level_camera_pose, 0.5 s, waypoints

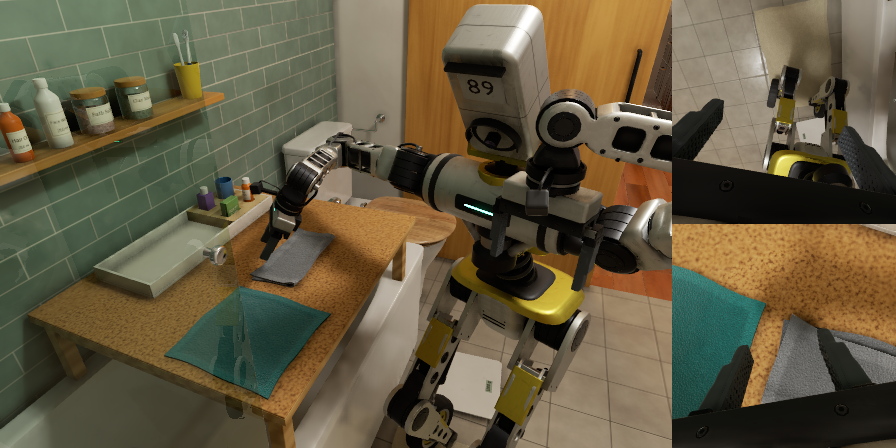R -201 585 946, -51 86 1, -11 -7 99, 63. L 269 374 532, 0 100 0, -67 0 74, 110. Base. Camera 689, -2 49 87, 100 4 0
R450646487449586501489493599063 L567593383500600500433500574110 B500500500

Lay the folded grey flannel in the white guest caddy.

R453658486435568532545500590063
